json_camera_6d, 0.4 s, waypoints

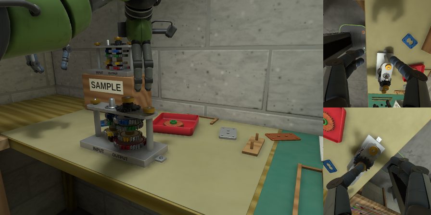R -50 -62 539, 1 96 26, 21 26 -94, 59, tips 0 -39 145, 12 38 147, -12 37 147. L -317 -120 653, 1 96 26, 57 -22 79, 59, tips 0 39 146, 12 -38 147, -12 -38 147. Base. Camera 286, -2 -97 -26
{"right": {"position": [-0.050, -0.062, 0.539], "rotation": [0.978, -0.068, 0.198, 0.209, 0.256, -0.944], "gripper": 0.059, "thumb": [0.000, -0.039, 0.145], "index": [0.012, 0.038, 0.147], "middle": [-0.012, 0.037, 0.147]}, "left": {"position": [-0.317, -0.120, 0.653], "rotation": [-0.821, -0.139, 0.554, 0.571, -0.223, 0.790], "gripper": 0.059, "thumb": [0.000, 0.039, 0.146], "index": [0.012, -0.038, 0.147], "middle": [-0.012, -0.038, 0.147]}, "base": [0.000, 0.000, 0.000]}

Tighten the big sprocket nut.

{"right": {"position": [0.012, -0.069, 0.457], "rotation": [0.980, -0.069, 0.189, 0.201, 0.250, -0.947], "gripper": 0.060, "thumb": [0.000, -0.039, 0.145], "index": [0.012, 0.038, 0.147], "middle": [-0.012, 0.038, 0.147]}, "left": {"position": [-0.317, -0.120, 0.652], "rotation": [-0.821, -0.140, 0.554, 0.571, -0.224, 0.790], "gripper": 0.059, "thumb": [0.000, 0.039, 0.146], "index": [0.012, -0.037, 0.147], "middle": [-0.012, -0.037, 0.147]}, "base": [0.000, 0.000, 0.000]}
